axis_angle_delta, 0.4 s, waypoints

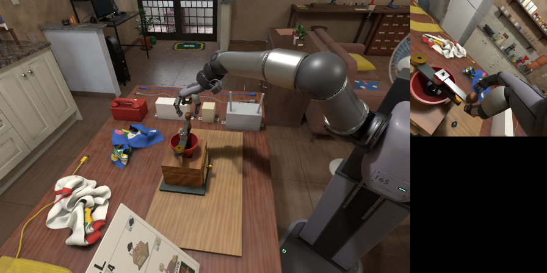R 322 -575 1088, 14 3 -99, 58 -81 6, 36, tips 13 15 105, 20 63 105, 6 64 106, -8 34 54. Base. Camera 713 -104 1501, -54 -54 -65, -70 72 -1

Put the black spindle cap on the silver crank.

position: -0.3 -0.2 2.3; rotation: -0.03 0.26 0.97 2.1; gripper: 3.6; thumb: 0.0 0.0 0.0; index: 0.0 0.0 0.0; middle: 0.0 0.0 0.0; ring: 0.0 0.0 0.1
